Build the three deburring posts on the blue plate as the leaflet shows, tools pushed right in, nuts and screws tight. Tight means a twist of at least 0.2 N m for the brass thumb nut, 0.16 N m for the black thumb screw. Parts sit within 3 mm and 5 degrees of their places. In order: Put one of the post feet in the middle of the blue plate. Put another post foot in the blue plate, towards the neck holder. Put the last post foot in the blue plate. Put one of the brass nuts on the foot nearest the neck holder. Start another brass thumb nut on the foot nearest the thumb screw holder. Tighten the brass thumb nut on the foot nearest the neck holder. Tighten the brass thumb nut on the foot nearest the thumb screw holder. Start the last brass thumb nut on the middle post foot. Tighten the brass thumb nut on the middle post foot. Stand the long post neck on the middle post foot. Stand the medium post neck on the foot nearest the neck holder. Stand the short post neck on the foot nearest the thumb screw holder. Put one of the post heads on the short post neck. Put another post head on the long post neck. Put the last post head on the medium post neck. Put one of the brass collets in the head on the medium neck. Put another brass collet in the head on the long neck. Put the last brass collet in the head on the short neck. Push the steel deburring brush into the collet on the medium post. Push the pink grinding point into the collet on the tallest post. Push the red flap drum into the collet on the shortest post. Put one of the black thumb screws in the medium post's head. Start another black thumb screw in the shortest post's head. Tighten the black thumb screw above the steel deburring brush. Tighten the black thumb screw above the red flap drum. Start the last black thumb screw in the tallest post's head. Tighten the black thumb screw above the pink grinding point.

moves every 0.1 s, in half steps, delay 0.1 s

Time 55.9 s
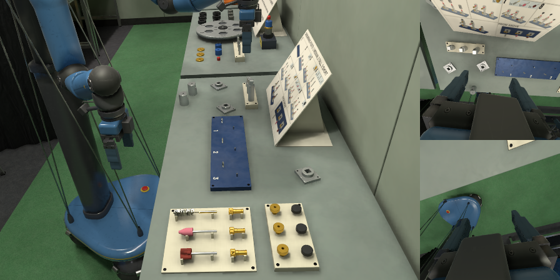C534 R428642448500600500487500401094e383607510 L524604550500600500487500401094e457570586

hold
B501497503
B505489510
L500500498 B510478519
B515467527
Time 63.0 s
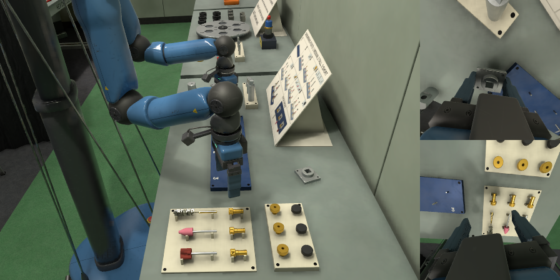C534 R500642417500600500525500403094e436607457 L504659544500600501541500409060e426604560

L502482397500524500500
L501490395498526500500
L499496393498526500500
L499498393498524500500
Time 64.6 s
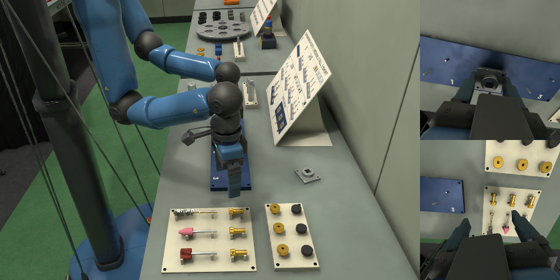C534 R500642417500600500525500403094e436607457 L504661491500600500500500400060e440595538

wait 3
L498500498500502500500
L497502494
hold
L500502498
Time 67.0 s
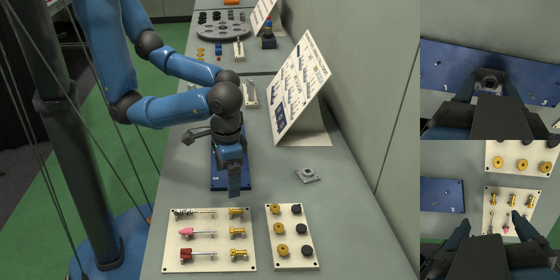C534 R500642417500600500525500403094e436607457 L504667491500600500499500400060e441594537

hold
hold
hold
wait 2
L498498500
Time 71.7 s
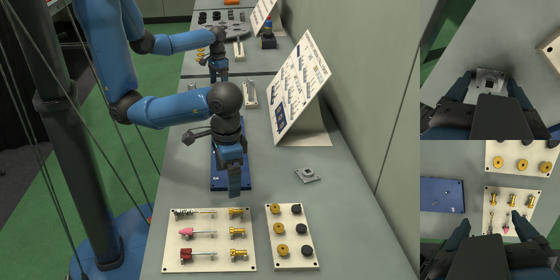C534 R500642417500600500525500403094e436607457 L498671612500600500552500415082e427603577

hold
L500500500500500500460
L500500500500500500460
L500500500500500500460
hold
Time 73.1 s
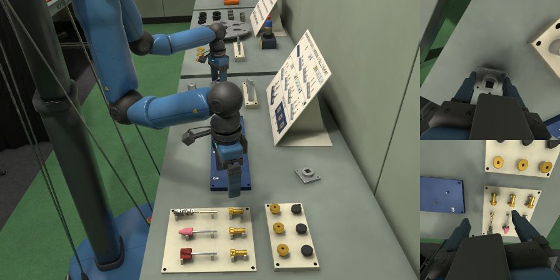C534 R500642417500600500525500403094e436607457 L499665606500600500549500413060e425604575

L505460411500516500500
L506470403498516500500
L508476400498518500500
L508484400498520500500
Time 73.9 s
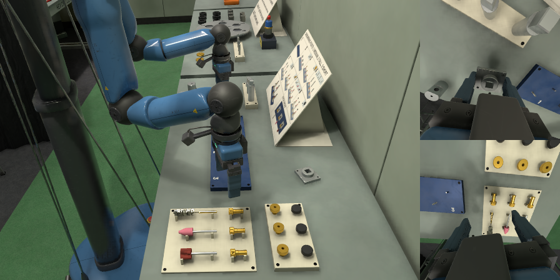C534 R500642417500600500525500403094e436607458 L502656560500600501522501402060e422605565

L508500396498520500500
L508500398498520500500
L508500398498518500500
L508502400498518500500
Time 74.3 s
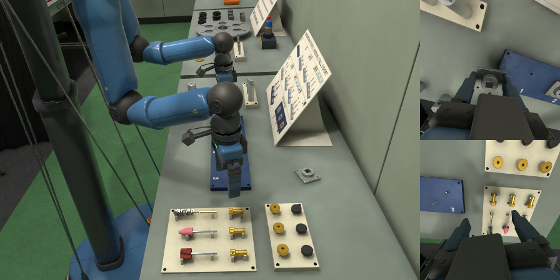C534 R500642417500600500525500403094e436607457 L503656540500600500509500400060e426604560

L509504406500516500500
L507508427500512500500
L503516455498508500500
L502518480
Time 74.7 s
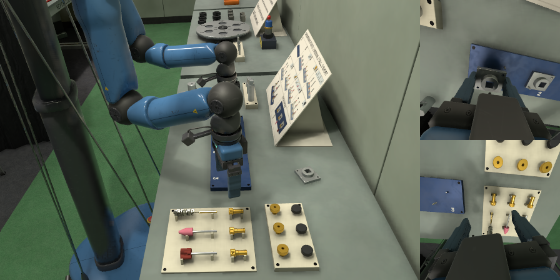C534 R500642417500600500525500403094e436607457 L504659524499600501500501400060e431602554

L501512494498502498500
L500506500
L500504500
L500502500
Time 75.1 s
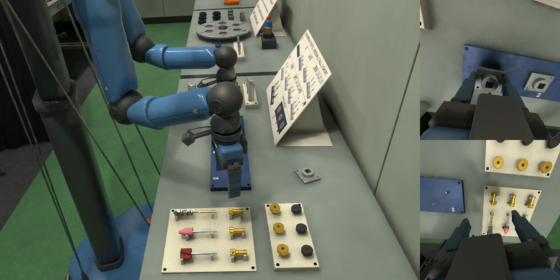C534 R500642417500600500525500403094e436607457 L505661523500600499499499400060e431602554

hold
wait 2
L498500500
hold
hold
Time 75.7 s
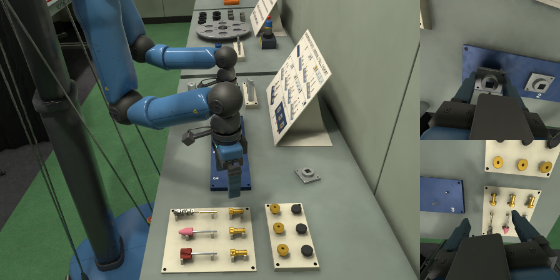C534 R500642417500600500525500403094e436607457 L504661523500600500499500400060e430602554

hold
L500502500
L500504502
L500506502
L500506500
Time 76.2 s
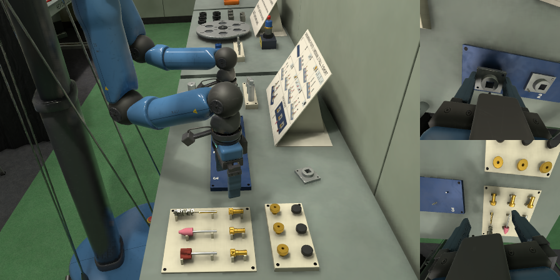C534 R500642417500600500525500403094e436607457 L505662523500600500499500400060e430602554

L500504500
L500504500
hold
hold
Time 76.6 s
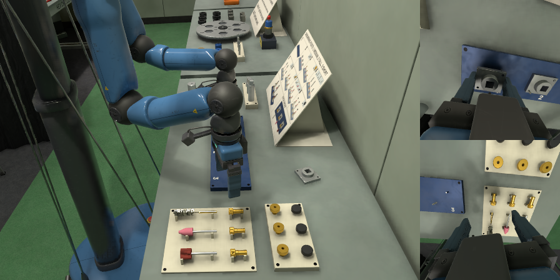C534 R500642417500600500525500403094e436607457 L505663523500600500499500400060e431602554

hold
L500508500
L500516500
L500518500
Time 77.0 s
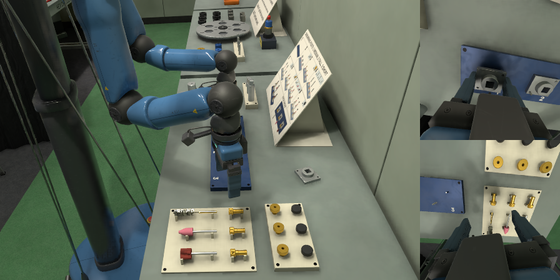C534 R500642417500600500525500403094e436607457 L505665523500600500499500400060e431602554

L500516500
hold
hold
R500500500500500500488 L498502500500500500510
L498502500500500500509
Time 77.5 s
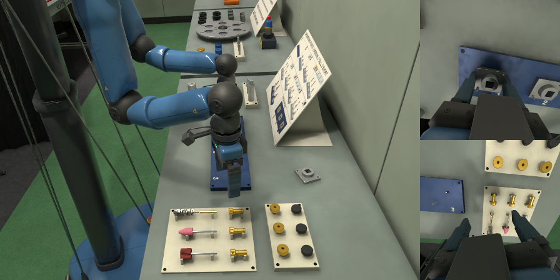C534 R500642417500600500525500403094e436607457 L505667523500600500499500400060e431602554

hold
hold
hold
hold
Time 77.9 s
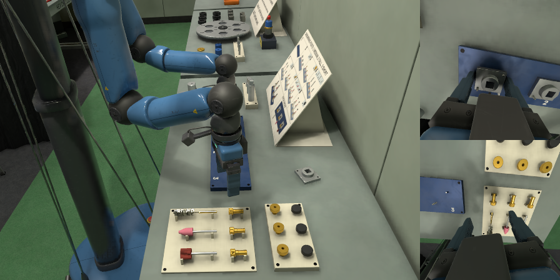C534 R500642417500600500525500403082e436607457 L504668523500600500499500400069e431602554

R502500502 L500498500
R513502508 L500488500
R526508517 L500474504500498500500
R548514528500498500500 L496466521500496500500
R567518540 L491464541500496500500
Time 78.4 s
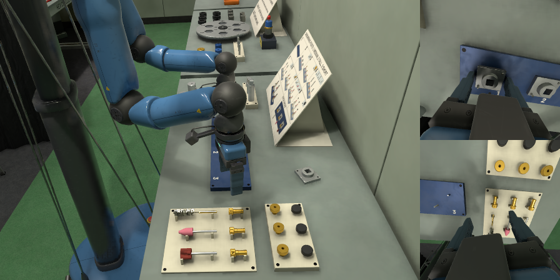C534 R505644420500600500525500403082e438607457 L504664524500600500500500400069e430603555

R580522549500498500500 L484462568500492500500
R587524552500498498500 L480460587500490500500
R587524554500496498500 L478468597500490502500
R587524554 L476478602500488502500
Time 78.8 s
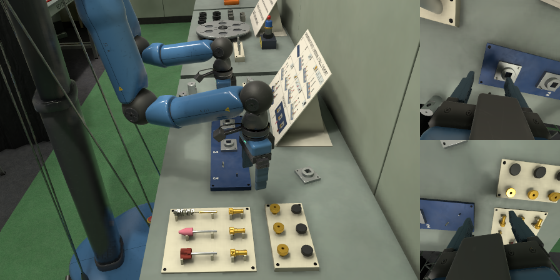C534 R523649430500600500527500404082e450605455 L501655540501600499506499400069e423605561

R587524552 L474488604502488500500
R587524552502498500500 L475496606502488500500
R587524554502496498500 L477498606502488502500
R587524554500496498500 L477498606502488502500
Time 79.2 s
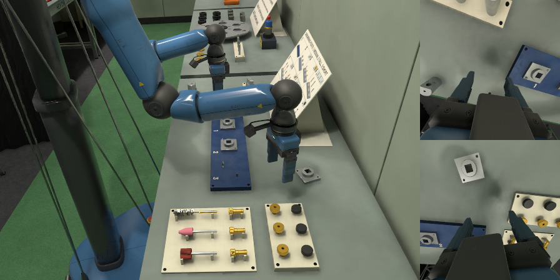C534 R542654442499600500529500404082e466600456 L496653563500600499515499401069e416606565

R583526550 L478498599502488500500
R576526543500498498500 L479500591500488500500
R554526530 L484498570500492500500
R530524516 L489498546502494500500
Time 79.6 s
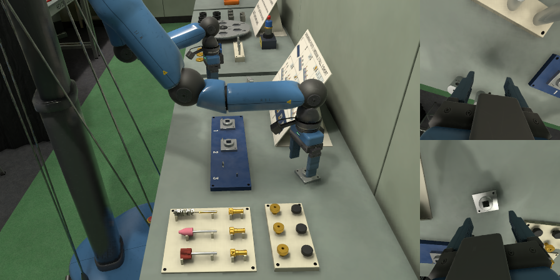C534 R559660452500600499531499405082e481591458 L491653584500600499523499403069e414607568

R513518506 L494498521
R502510500
R500506498 L500500500
hold
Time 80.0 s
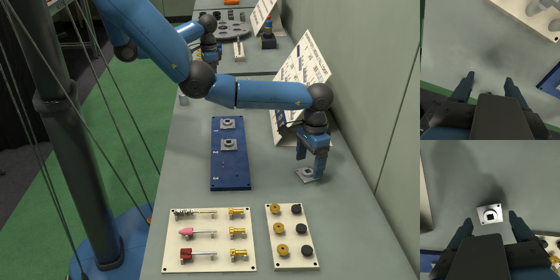C534 R562664454500600499531499405082e483590458 L490652588500600500525500403069e413607568

R500502500
hold
R500500500
hold
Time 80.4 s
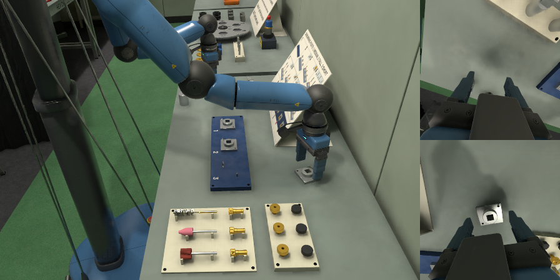C534 R562665454500600499531499405082e483590458 L490653588500600500525500403069e414607568

hold
hold
R500512500
R498526500502498502500
R498530500
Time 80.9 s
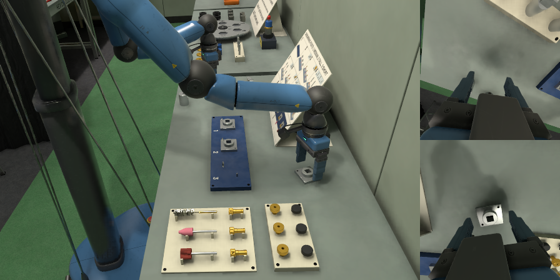C534 R562668454499600500532501405082e484589458 L490652588500600500525500403069e414607568

R500526498500500500500
R500516500
R500504500
hold
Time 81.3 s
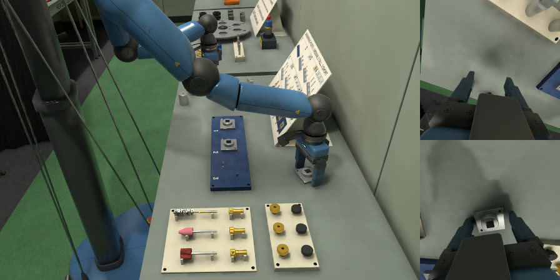C534 R562671454500600500531500405082e486588458 L490652588500600500525500403069e414607568

hold
R498500500500500500460
R500500500500500500460
R500500500500500500460
R500498500500500500460
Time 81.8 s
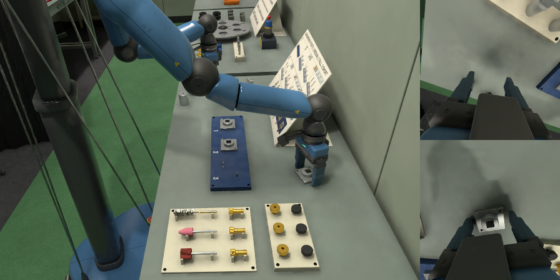C534 R562671454500600500531500405072e486588458 L490652588500600500525500403069e414607568

R498500500500500500460
R500500500500500500490
R500496500500500500490
R498486500500500500490
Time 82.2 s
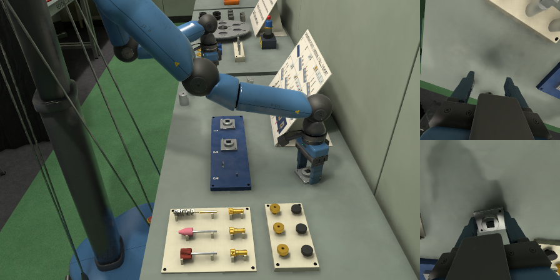C534 R562671454500600500531500405060e486588458 L490652588500600500525500403069e414607568

R492474501500502500500
R472460501500504500500
R450452504500508500500
R428452505500512500500
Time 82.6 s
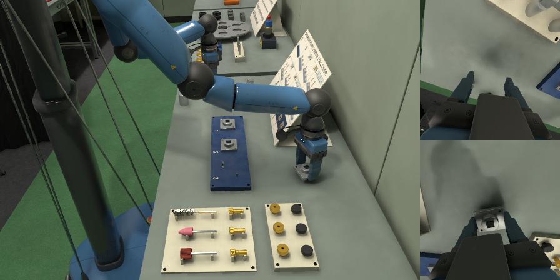C534 R558665454500600500529500404060e477594458 L490653588500600500525500403069e414607568

R414460506500514500500
R408474505500514502500
R406484505500514502500
R404492508500516502500
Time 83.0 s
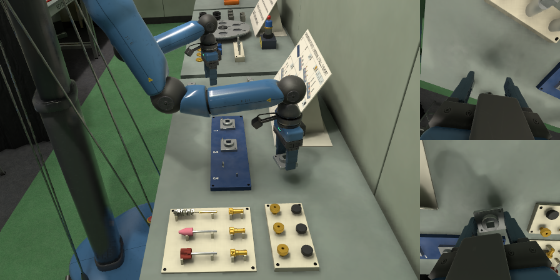C534 R539657455500600500519500402060e457603460 L490652588500600500525500403069e414607568

R402498508500516502500
R402502506500516500500
R404502506500516500500
R414502506500514502500
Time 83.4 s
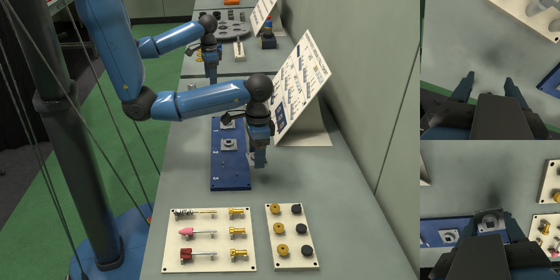C534 R518656457501600500507500400060e436607461 L490653588500600500525500403069e414607568

R426506505500512502500
R450514504500508500500
R474520503500504500500
R490518501
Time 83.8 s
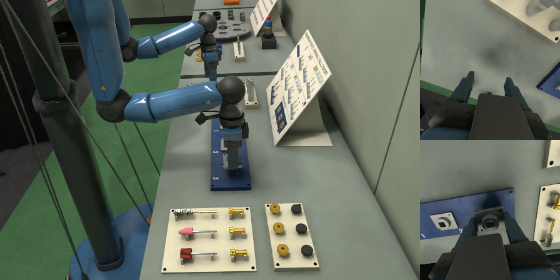C534 R504659458500600500499500400060e424607461 L490652588500600500525500403069e414607568

R498512500
R502506500
R500502500
hold
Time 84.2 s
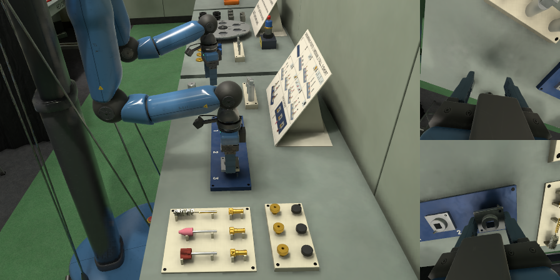C534 R504661458500600500499500400060e424607461 L490652588500600500525500403069e414607568

hold
hold
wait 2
R500502500
R500506502500502500500
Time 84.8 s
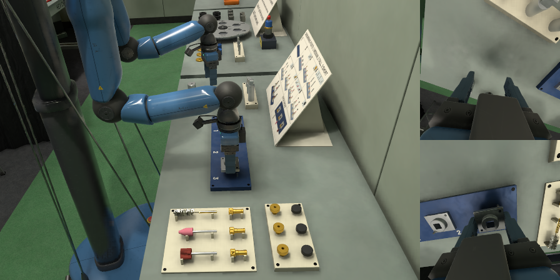C534 R503661458500600500499500400060e424607461 L490652588500600500525500403069e414607568

R500506502
R500506500
R500506500
R500504500
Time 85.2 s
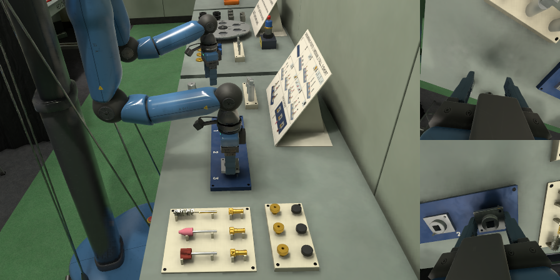C534 R503663458500600500498500400060e424607461 L490652588500600500525500403069e414607568

hold
hold
R500508500
R500516500
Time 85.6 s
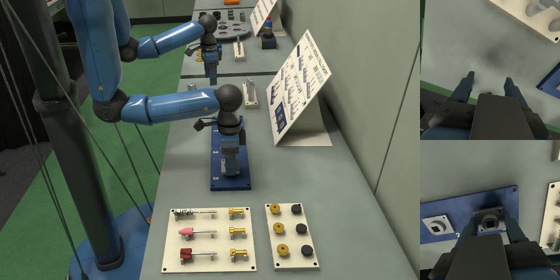C534 R504664458500600500498500400060e424607461 L490652588500600500525500403069e414607568

R500518500
R500516500
R500510500
hold
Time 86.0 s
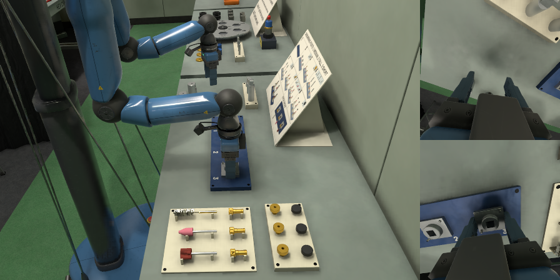C534 R503667458500600500498500400060e424607461 L490652588500600500525500403069e414607568

hold
R500502500500500500510
R500502500500500500509
hold
hold
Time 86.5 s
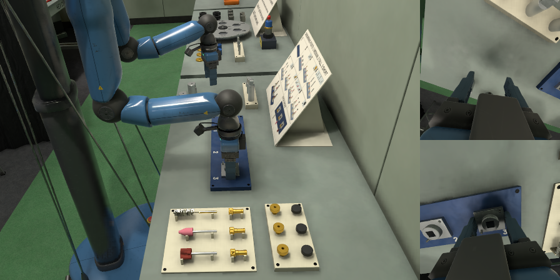C534 R504668458500600500498500400070e424607461 L490653588500600500525500403069e414607568

hold
hold
R500492500
R500480500
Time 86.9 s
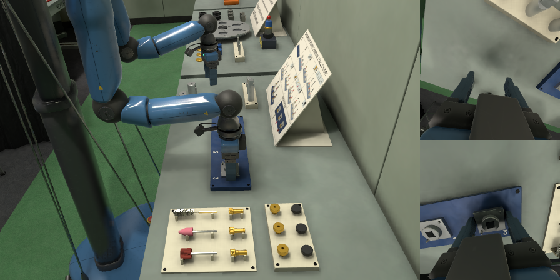C534 R504667458500600500498500400069e424607461 L490652588500600500525500403069e414607568

R507472489
R517468472
R530468450
R544470430
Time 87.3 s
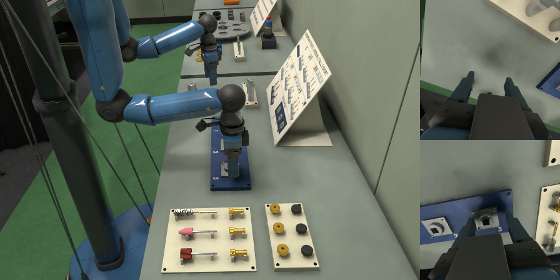C534 R507660452500600500498500400069e428607461 L490652588500600500525500403069e414607568

R552476417
R556484411
R555492409
R556496411
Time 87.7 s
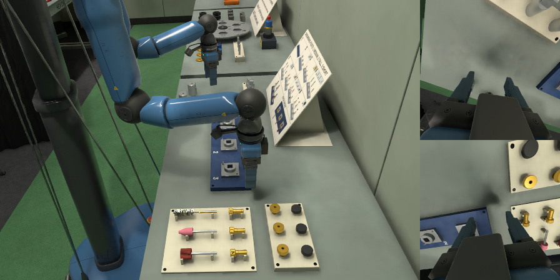C534 R519657433500600501498501400069e443606457 L490652588500600500525500403069e414607568

R554498415
R549500422
R539506437
R523514461
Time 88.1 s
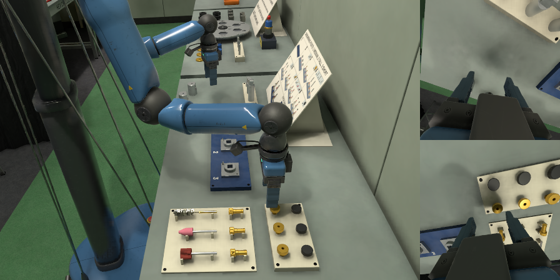C534 R530658415499600501498501400069e457602449 L490652588500600500525500403069e414607568

R510518483
R503514496
R500508500
R498504502
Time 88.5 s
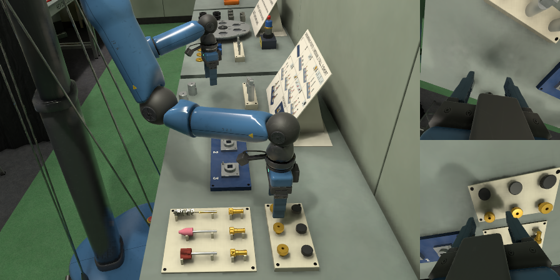C534 R531660414500600500498500400069e459601447 L490652588500600500525500403069e414607568

hold
R500502500
hold
hold
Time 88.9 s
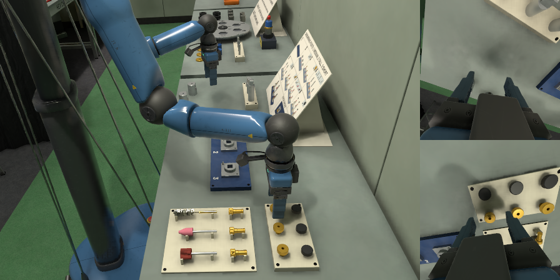C534 R531661414500600500498500400069e459602448 L490652588500600500525500403069e414607568

hold
R498506500500500500475
R498512500
R498516500
R500514500
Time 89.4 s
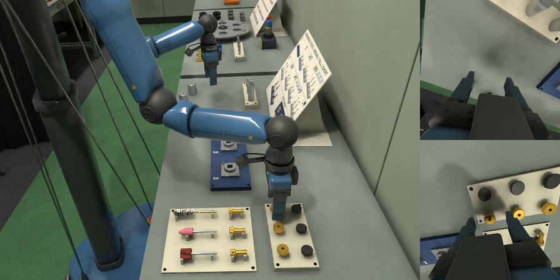C534 R531663414500600500498500400069e459602448 L490652588500600500525500403069e414607568

R498510502
hold
R500500500
hold
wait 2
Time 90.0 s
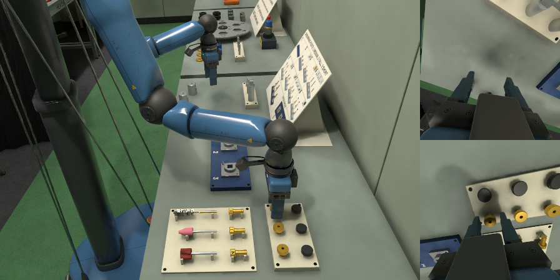C534 R531665414500600500498500400044e458602448 L490652588500600500525500403069e414607568

R500498500500500500460
R500498500500500500460
R500500500500500500460
R500500500500500500460
R500500500500500500473
hold
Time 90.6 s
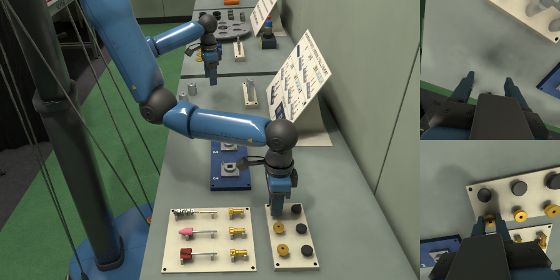C534 R531665414500600500498500400025e459602448 L490652588500600500525500403069e414607568

R500492500
R500478500
R495468511500496500500
R489466529500488500500
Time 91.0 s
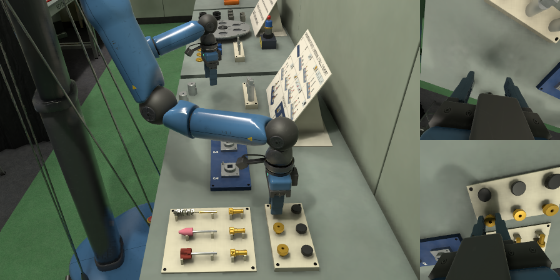C534 R531661414500600500499500400025e458602448 L490652588500600500525500403069e414607568

R484468554500480500500
R479470579500472500500
R473474592500466500500
R471478596500464500500
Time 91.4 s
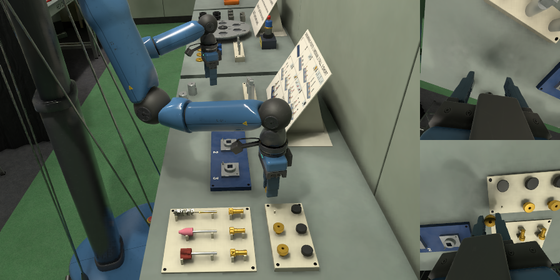C534 R527655428500600499516499401025e450605455 L490652588500600500525500403069e414607568

R474484598502464500500
R474490598502462502500
R472492600502462502500
R472496600502464500500
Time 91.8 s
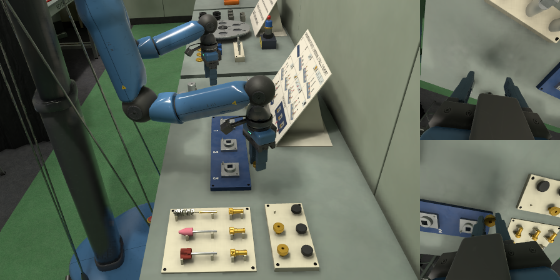C534 R521651449500600500543500410025e442606460 L490652588500600500525500403069e414607568

R474498600500464500500
R474498600500462500500
R472500600502462500500
R472500598502464500500
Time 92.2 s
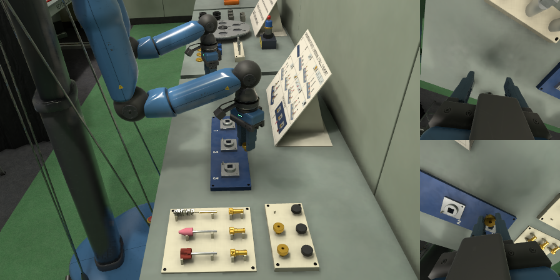C534 R515651472500600499567499425025e436607462 L490652588500600500525500403069e414607568

R472502598502464502500
R474502600502462502500
R474502602502462500500
R472504602500462500500
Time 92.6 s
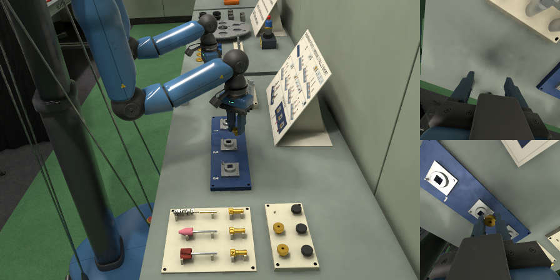C534 R509651493500600500585499447025e436607464 L490652588500600500525500403069e414607568

R474506600500464502500
R474508600502464502500
R473512596502464500500
R477514591502466500500
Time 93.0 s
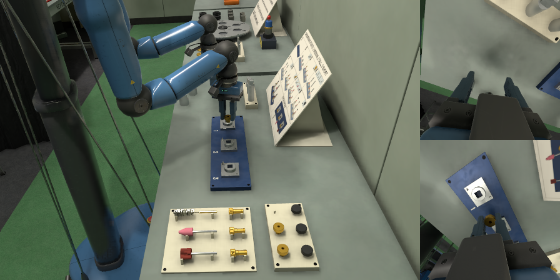C534 R503653515500600499596500473025e440606469 L490652588500600500525500403069e414607568

R481516573502472502500
R490520548502482500500
R495520525
R499514508500498500500
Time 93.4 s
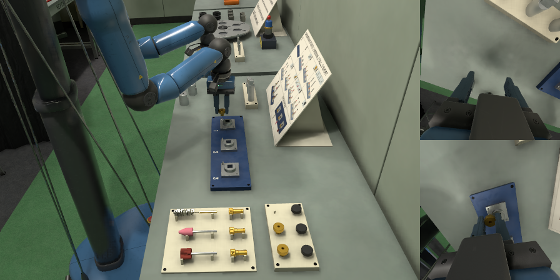C534 R500657529500600500600500490025e442606473 L490653588500600500525500403069e414607568

R500508500
R500504500
hold
hold
